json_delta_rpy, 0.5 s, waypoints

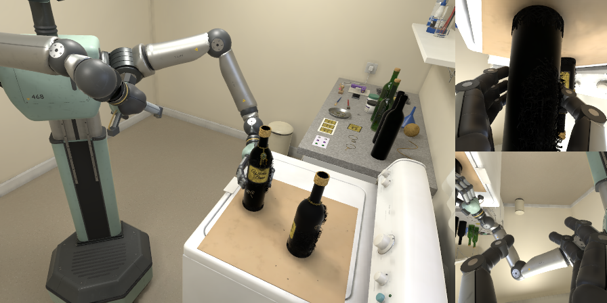R 435 276 368, -64 42 -64, -55 -84 0, 54, tips 0 -36 145, 23 58 147, 0 36 147, -23 58 147. L 498 622 106, 84 -25 -47, 28 96 0, 67, tips 0 45 145, 23 -39 147, 0 -39 147, -23 -36 147. Camera 1198 233 731, -78 31 -54, 31 95 8

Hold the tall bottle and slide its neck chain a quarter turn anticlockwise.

{"right": {"position": {"x": -0.2, "y": -0.1, "z": 0.1}, "thumb": {"thumb_x": 0.0, "thumb_y": -0.4, "thumb_z": 0.0}, "index": {"index_x": 0.0, "index_y": -0.1, "index_z": 0.1}, "middle": {"middle_x": 0.0, "middle_y": -0.2, "middle_z": 0.2}, "ring": {"ring_x": 0.0, "ring_y": -0.1, "ring_z": 0.1}}, "left": {"position": {"x": -0.1, "y": -0.5, "z": -0.5}, "grip": 0.58, "thumb": {"thumb_x": 0.0, "thumb_y": 3.7, "thumb_z": 0.0}, "index": {"index_x": 0.0, "index_y": -3.2, "index_z": 0.0}, "middle": {"middle_x": 0.0, "middle_y": -3.3, "middle_z": 0.0}, "ring": {"ring_x": 0.0, "ring_y": -3.6, "ring_z": 0.1}}}
